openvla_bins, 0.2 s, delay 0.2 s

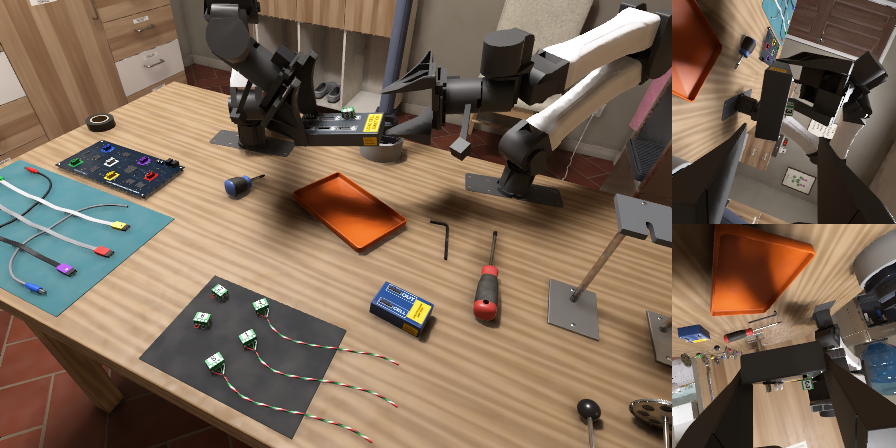R -50 -169 692, 80 53 28, 24 -71 67, 70. L 93 -189 657, -96 -3 27, -17 -70 -69, 75. Camera 481, 5 -75 -67

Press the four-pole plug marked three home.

128 143 140 134 127 155 202 138 124 122 128 127 130 253
